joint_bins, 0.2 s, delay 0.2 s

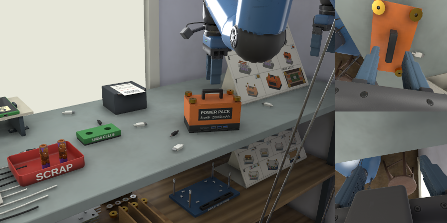R joints 40 2 113 0 -115 -40, 351 -443 188, 0 0 -100, 0 -100 0, 94. L joints -30 6 101 0 -107 -89, 418 19 153, 0 1 -100, 87 -49 -1, 40. Torso joints 830. Base. Camera -272 706 417, 75 -56 -36, -60 -80 0

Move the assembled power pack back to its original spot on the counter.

128 128 128 128 128 128 255 129 126 123 130 137 127 107 128 128 128 128
